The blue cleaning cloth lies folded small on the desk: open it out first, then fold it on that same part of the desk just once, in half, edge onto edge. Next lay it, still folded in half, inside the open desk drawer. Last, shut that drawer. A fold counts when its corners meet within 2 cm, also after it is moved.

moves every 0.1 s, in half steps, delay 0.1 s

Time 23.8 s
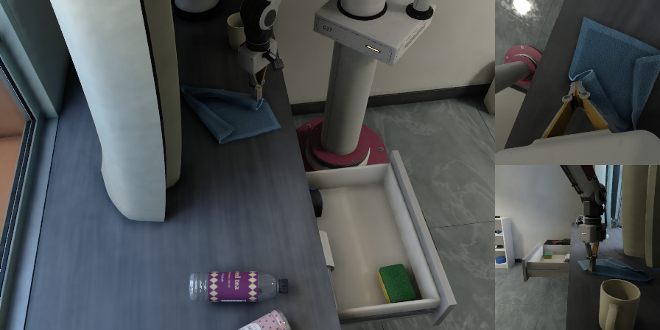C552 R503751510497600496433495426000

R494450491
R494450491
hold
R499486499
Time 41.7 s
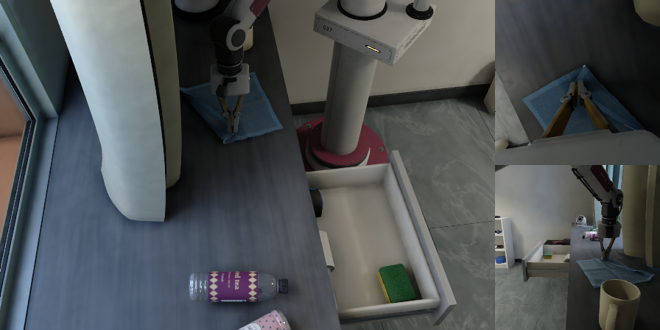C552 R486750480499598479400498499003

R492460500
hold
hold
hold
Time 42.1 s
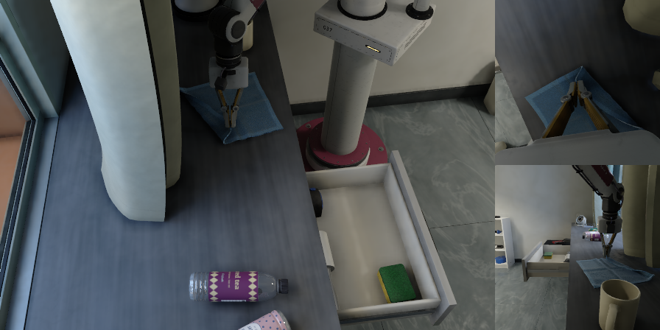C552 R485745480497597478400496499003

hold
R492488491504496513500
R479474481510490524500
R452462463507484533500
R427462448501482533500
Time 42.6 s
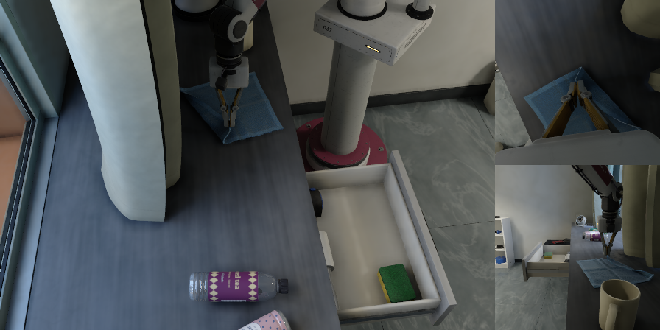C552 R484744479493598479400492497003

R409490441495482527500
R405524439493482521500
R423554452494486514500
R447564468494492508518
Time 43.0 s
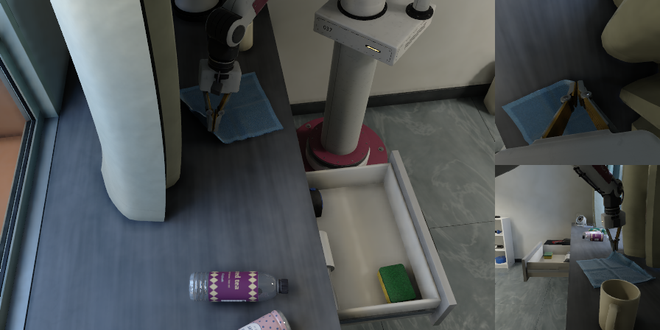C552 R472741471481596478403478488003

R473548484
R489524494497500503523
R496502499
R499486501
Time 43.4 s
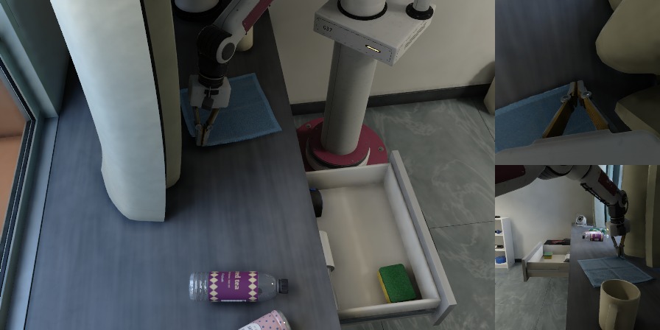C552 R465749467478595476405474485004

R500456511497502503500
R498428527496508501500
R489426552496518499500
R478446575499530493500
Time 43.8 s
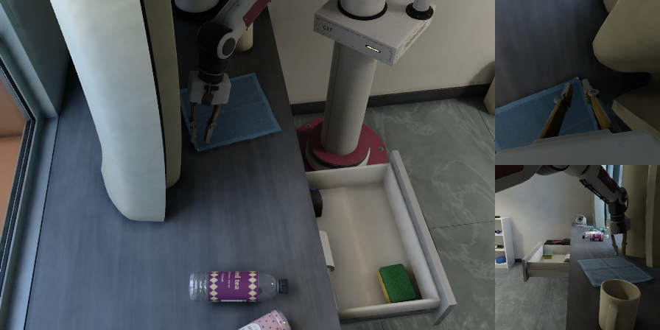C552 R465744469477594475405473486026

R471472593499538490500
R465486604497544489500
R460492611496546487500
R458496614495546486500
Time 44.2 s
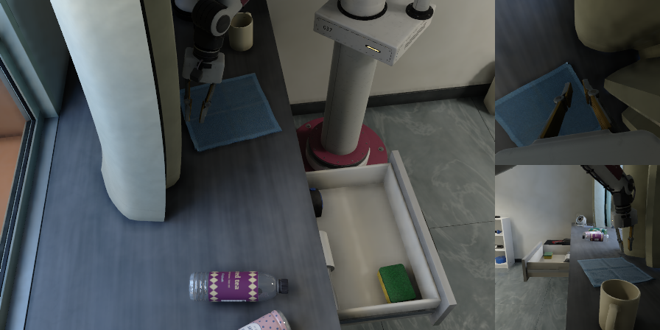C552 R461737481476594477403476504026

R452502620492542483500
R449506622490538481500
R446512625488534479500
R446512620488532479503
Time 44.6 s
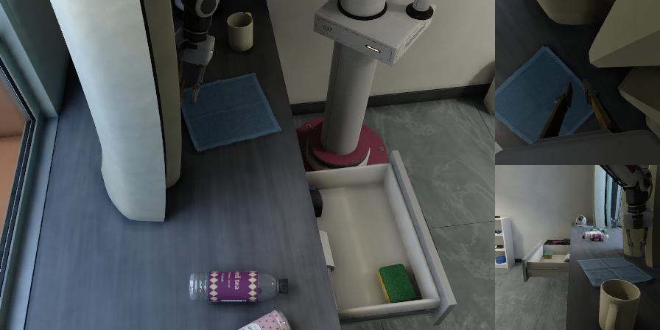C552 R454737499479595479405485527026

R452512605489528480500
R459510584493522484500
R474508553496514490500
R485504528
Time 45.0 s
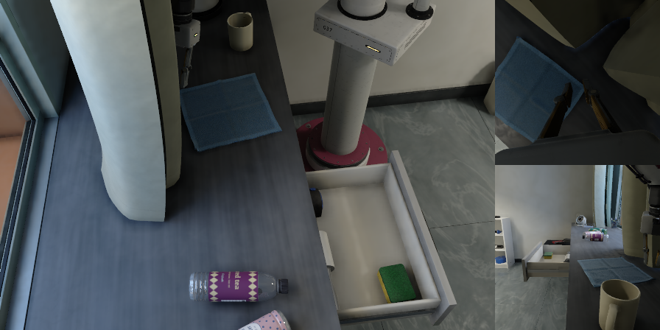C552 R446738517486596475410498543029

hold
hold
hold
hold
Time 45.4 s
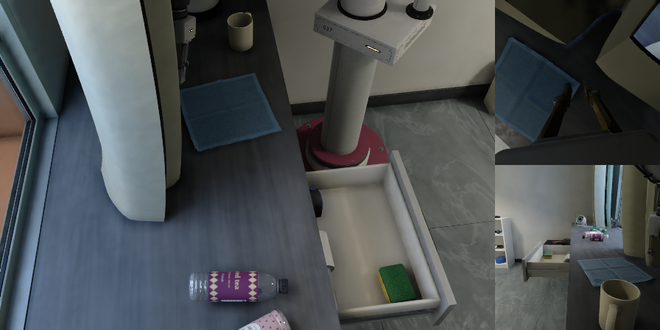C552 R444739520487596475411500546029

hold
R500534497503500497500
R501566496503500494500
R503584494504500493500
R503576494504500493492
